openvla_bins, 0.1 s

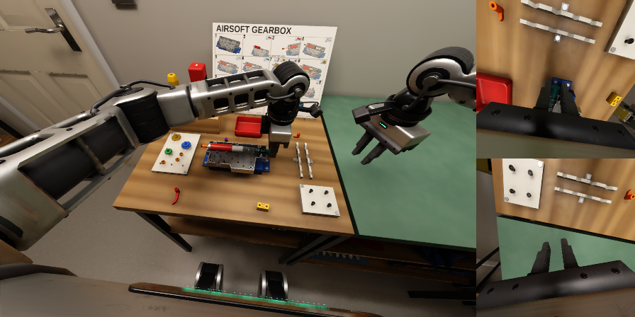R 318 -8 434, 0 62 79, -32 -75 58, 22. L 102 -24 503, 0 61 79, -10 78 -61, 18. Base. Head 6 52. Camera 438, 0 -62 -79

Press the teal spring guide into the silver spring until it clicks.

128 128 128 128 128 128 51 126 128 128 128 128 128 1 128 128 128 128 128
